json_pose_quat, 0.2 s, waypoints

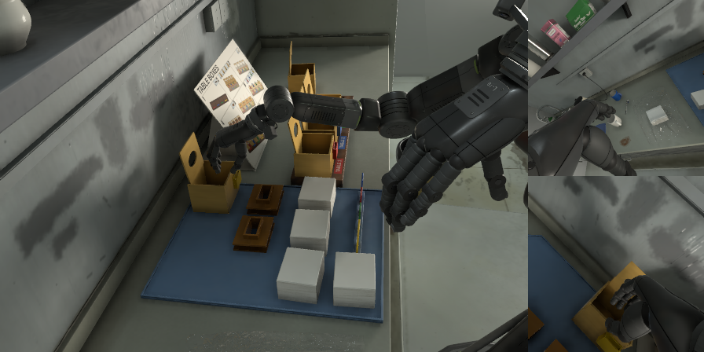R 674 -390 120, 25 -4 -97, 96 -9 25, 24, tips 15 28 124, 21 67 126, 5 66 126, -13 67 122, -28 69 109. L 433 291 473, 0 0 -100, -100 0 0, 96, tips 15 12 123, 21 -106 124, 4 -106 125, -13 -107 122, -28 -104 102. Base. Camera 644 677 793, -5 -83 -56, -99 12 -9
{"right": {"position": [0.674, -0.390, 0.120], "rotation": [0.100, 0.735, 0.667, 0.077], "gripper": 0.024, "thumb": [0.015, 0.028, 0.124], "index": [0.021, 0.067, 0.126], "middle": [0.005, 0.066, 0.126], "ring": [-0.013, 0.067, 0.122], "little": [-0.028, 0.069, 0.109]}, "left": {"position": [0.433, 0.291, 0.473], "rotation": [0.000, 0.707, -0.707, -0.001], "gripper": 0.096, "thumb": [0.015, 0.012, 0.123], "index": [0.021, -0.106, 0.124], "middle": [0.004, -0.106, 0.125], "ring": [-0.013, -0.107, 0.122], "little": [-0.028, -0.104, 0.102]}, "base": [0.000, 0.000, 0.000]}

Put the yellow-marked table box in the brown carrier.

{"right": {"position": [0.671, -0.391, 0.102], "rotation": [0.101, 0.734, 0.666, 0.078], "thumb": [0.015, 0.027, 0.124], "ring": [-0.013, 0.066, 0.122], "little": [-0.028, 0.068, 0.109]}}
